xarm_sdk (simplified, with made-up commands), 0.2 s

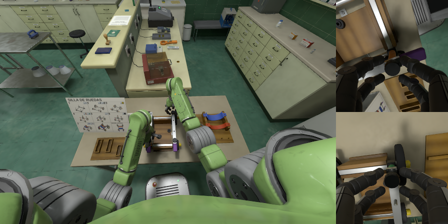R 547 -109 155, 0 -1 -100, -20 -98 1, 25, tips 18 -20 146, 18 20 147, -18 20 147, -18 -20 147. L 358 75 154, 0 0 -100, -88 48 0, 25, tips 19 20 147, 18 -20 147, -18 -20 147, -18 20 147. Base. Head -8 56. Camera 103 -10 826, 55 -8 -83, -14 -99 0
right.set_servo_cartesian([547.1, -108.8, 154.6, 179.7, 0.0, -11.6])
right.set_gripper_position(165)
right.move_thumb(18.2, -20.3, 146.5)
right.move_index(18.4, 20.3, 146.5)
right.move_middle(-18.4, 20.5, 146.7)
right.move_ring(-18.4, -20.1, 146.5)
left.set_servo_cartesian([358.0, 74.7, 154.4, 180.0, 0.2, -118.4])
left.set_gripper_position(166)
left.move_thumb(18.9, 20.4, 147.1)
left.move_index(18.4, -20.3, 146.7)
left.move_middle(-18.4, -20.2, 147.0)
left.move_ring(-18.4, 20.2, 146.8)
base.move(0.0, 0.0, 0.0)
head.move(-8.0, 56.1)

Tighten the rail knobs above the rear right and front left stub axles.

right.set_servo_cartesian([547.2, -109.6, 152.9, 179.7, 0.1, 15.6])
right.set_gripper_position(106)
right.move_thumb(18.2, -17.8, 146.0)
right.move_index(18.4, 16.3, 145.5)
right.move_middle(-18.4, 16.0, 145.7)
right.move_ring(-18.4, -16.1, 145.5)
left.set_servo_cartesian([358.0, 74.4, 152.6, 179.9, 0.2, -93.2])
left.set_gripper_position(91)
left.move_thumb(18.9, 16.0, 145.6)
left.move_index(18.4, -15.3, 145.2)
left.move_middle(-18.4, -14.7, 145.5)
left.move_ring(-18.4, 14.8, 145.3)
head.move(-7.9, 56.1)
